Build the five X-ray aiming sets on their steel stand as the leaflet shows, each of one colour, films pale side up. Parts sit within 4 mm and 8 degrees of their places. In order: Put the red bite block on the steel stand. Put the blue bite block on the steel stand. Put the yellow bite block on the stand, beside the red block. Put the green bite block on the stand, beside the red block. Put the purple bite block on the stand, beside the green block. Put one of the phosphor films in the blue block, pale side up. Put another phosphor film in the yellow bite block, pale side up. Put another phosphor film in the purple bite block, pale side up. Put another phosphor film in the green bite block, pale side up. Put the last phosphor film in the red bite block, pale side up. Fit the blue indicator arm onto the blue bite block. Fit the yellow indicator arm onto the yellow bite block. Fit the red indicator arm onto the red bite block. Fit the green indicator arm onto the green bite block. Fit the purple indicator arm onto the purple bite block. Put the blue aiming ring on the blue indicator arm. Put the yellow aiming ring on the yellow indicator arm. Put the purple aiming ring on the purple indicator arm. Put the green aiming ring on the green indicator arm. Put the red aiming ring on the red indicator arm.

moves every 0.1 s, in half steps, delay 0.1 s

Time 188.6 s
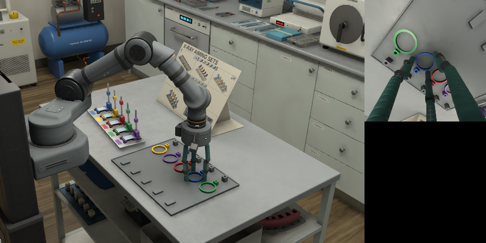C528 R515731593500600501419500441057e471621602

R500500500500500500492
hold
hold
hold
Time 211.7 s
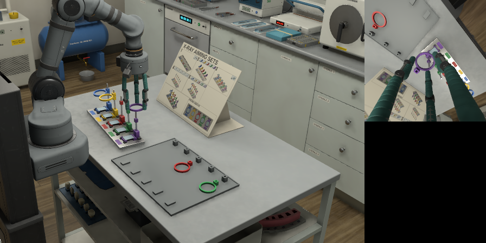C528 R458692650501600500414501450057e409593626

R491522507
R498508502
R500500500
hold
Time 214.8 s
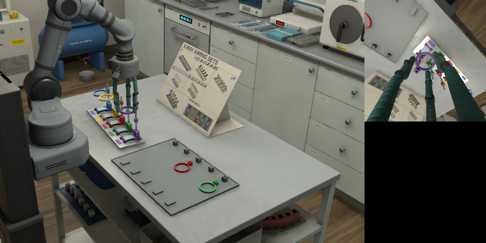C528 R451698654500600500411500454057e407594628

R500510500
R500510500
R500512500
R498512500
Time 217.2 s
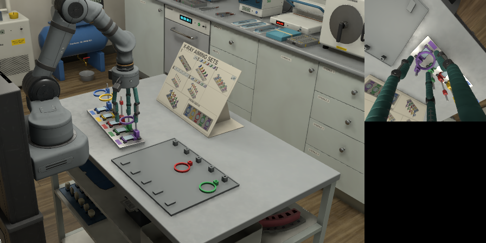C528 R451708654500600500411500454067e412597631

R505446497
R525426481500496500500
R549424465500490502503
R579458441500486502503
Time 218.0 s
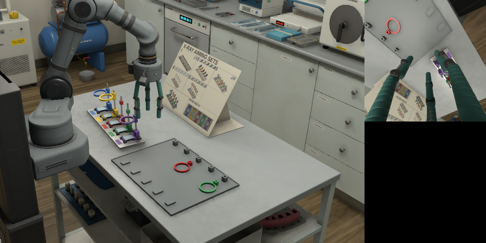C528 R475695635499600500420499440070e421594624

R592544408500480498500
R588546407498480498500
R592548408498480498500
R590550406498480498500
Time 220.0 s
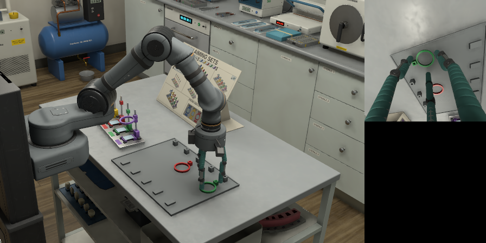C528 R526727578500600500450500414070e485611586

R500526500
R500518500
R500508500
hold
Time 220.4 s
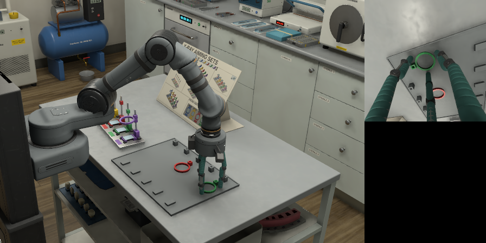C528 R526732578500600500450500414070e487614585

hold
hold
R502500500500500500482
hold
R500500500
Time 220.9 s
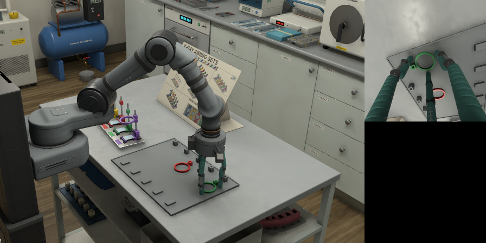C528 R526732578500600500450500414065e488614586

hold
hold
hold
R500500500500500500492
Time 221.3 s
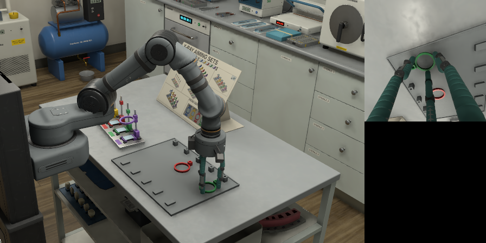C528 R526732578500600500450500414057e488614586

hold
hold
hold
hold
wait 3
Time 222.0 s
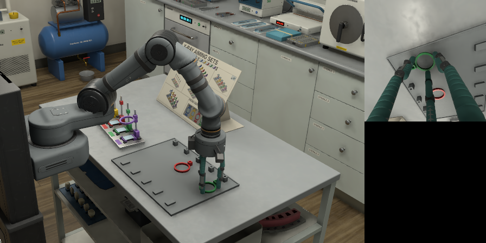C528 R526732578500600500450500414057e488614586

R497470504500500500504
R491440509
R469418532500502500500
R447412559
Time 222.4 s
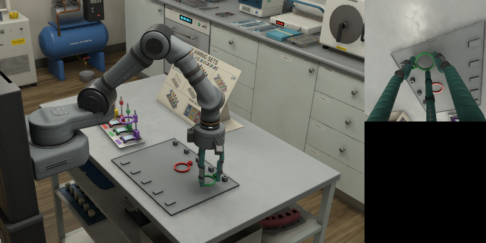C528 R523721581501600501449501414057e480607588

R428422583500502502500
R416440597499504504500
R409452602
R406460604502504502500
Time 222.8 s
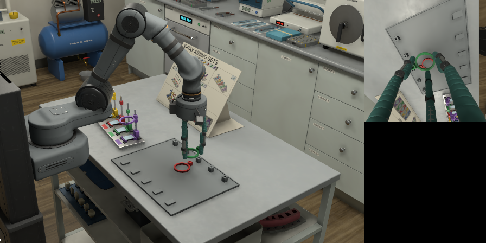C528 R506706601501600500447500415057e459595602

R406464606
R406468608502502502500
R404470608499504504500
R404472608e415492544
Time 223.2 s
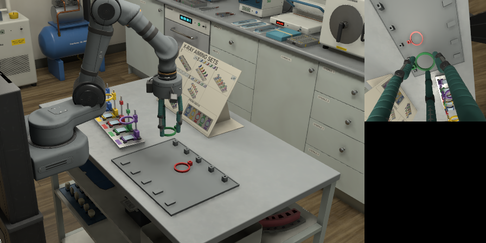C528 R486699623501600500445500417057e438591612

R406476608502502502500
R404478610502504502500
R404480608
R406484606502502502500
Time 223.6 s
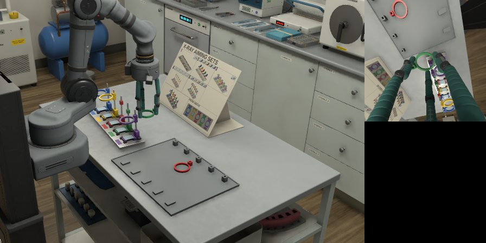C528 R467694644500600499443500418057e425590618

R413492599502502500500
R423502588502502500500
R445512563502502502500
R468518538
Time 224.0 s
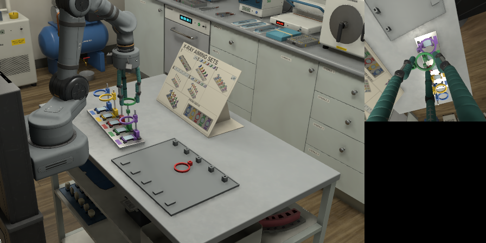C528 R449694665501600499441499419057e415590627

R488514516
R495506503
hold
hold
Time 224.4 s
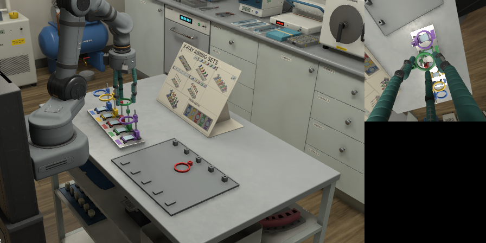C528 R447695667500600500441500419057e415591628

hold
hold
R502500500
R502500500
R502500500
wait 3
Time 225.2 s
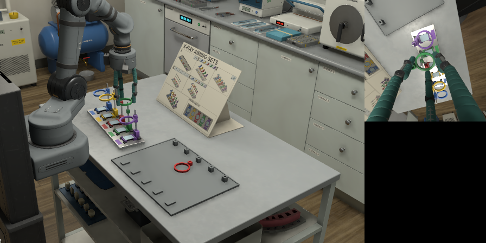C528 R447695667500600500441500419057e415591628

R479506507
R460510512
R466508509
R487502504
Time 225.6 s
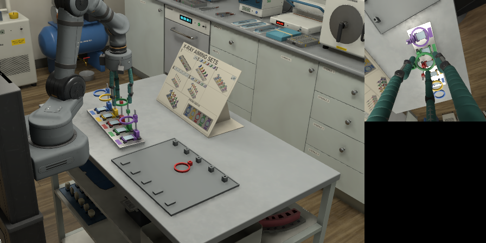C528 R441697669500600500441500419057e412591629

hold
hold
hold
R498504500
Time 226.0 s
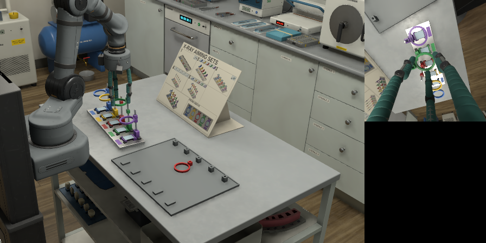C528 R441697669500600500441500419057e412591629

R500508500
R502510500
R500510500
R500510500
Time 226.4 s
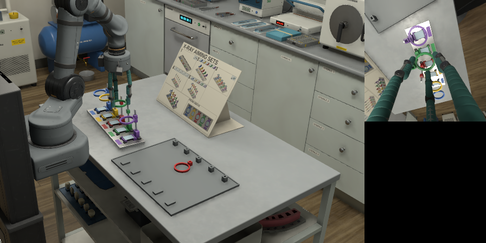C528 R441699669500600500441500419057e413591630

R500510500
R502510500
R502510502
R500512500
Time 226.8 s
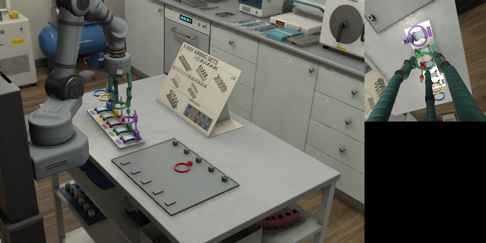C528 R442701669500600500441500419057e414591631

R500512500
R500510500
R502510502
R502512502
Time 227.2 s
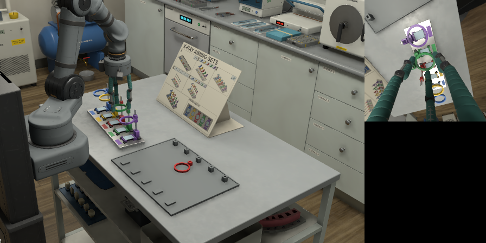C528 R442703669500600500441500419057e415592632

R500512502
R500510500
R500508500
R500506500
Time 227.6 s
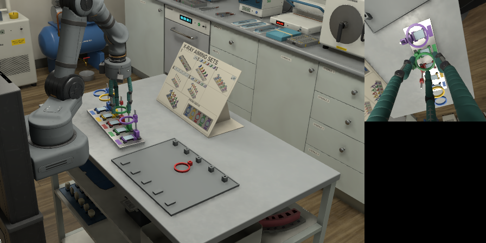C528 R442706669500600500441500419057e416593634

hold
hold
R500500500500500500510
hold
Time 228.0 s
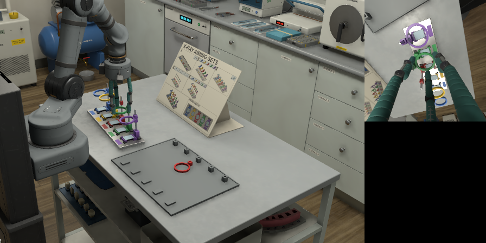C528 R442706669500600500441500419058e416592634

hold
hold
R502498500
R504476499e487496492
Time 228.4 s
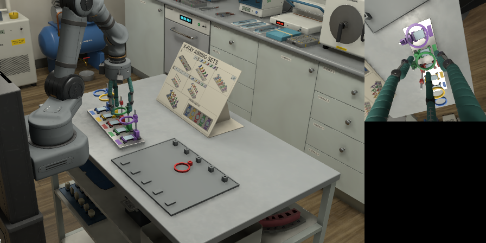C528 R442706669500600500441500419067e416593634

R507450493500502500500e479492475
R529438468498506500500
R561442438498510500503
R586462417500512502503
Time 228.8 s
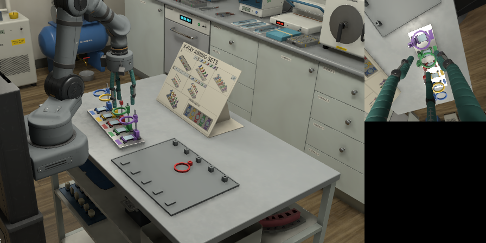C528 R446696665501600500439500421067e413591629

R594486406500514502500
R597502401498514500500
R597508401498514500500
R597516403498516500500
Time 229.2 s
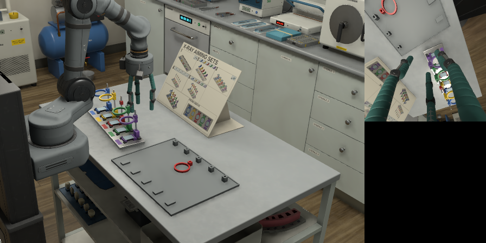C528 R467693645500600500432500427070e421590619

R596522405498516500500
R594530406498514498500
R592538408498512498500e584514478
R585556413500512498500e592522477
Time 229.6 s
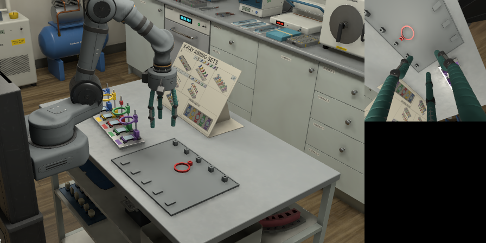C528 R488698624499600500424500435070e438591614

R578572422500512498500
R559586442498508498500
R538592463498504498500
R519580482499502496500
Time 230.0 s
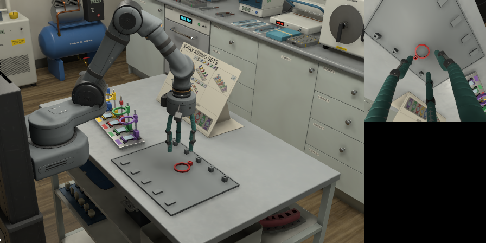C528 R503718608498600500419499441070e465600607

R507558495
R500532502
hold
R500500502
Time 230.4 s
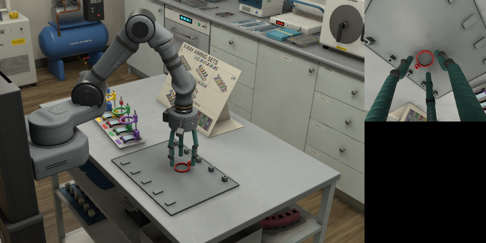C528 R504726607500600500419500441070e470604607

hold
R500502500
R500508500
R500514502
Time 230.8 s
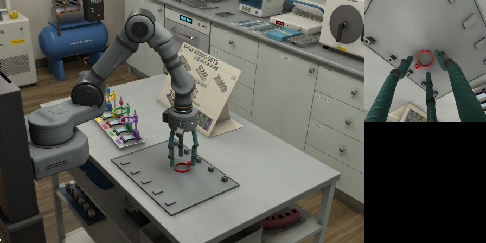C528 R504726607500600500419500441070e470604607

R502522502
R502528502
R500520500
R500508500
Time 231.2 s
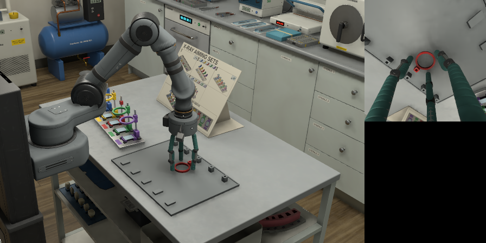C528 R504731608500600500419500441070e474607607

hold
R500500500
R500500500500500500482
hold
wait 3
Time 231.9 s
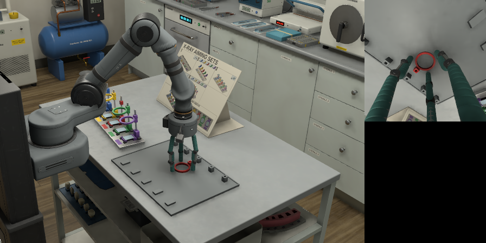C528 R504732608500600500419500441070e474607607

hold
hold
hold
hold
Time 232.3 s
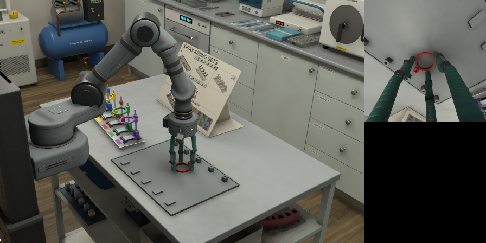C528 R504732608500600500419500441058e474607607

hold
R500500500500500500492
hold
hold
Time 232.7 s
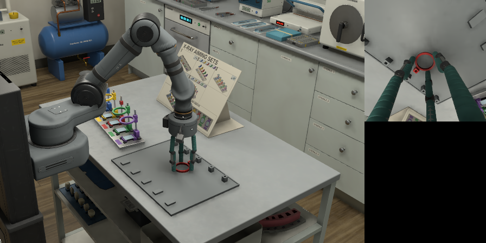C528 R504732608500600500419500441057e474607607

hold
R500474500
R500440500
R495408503
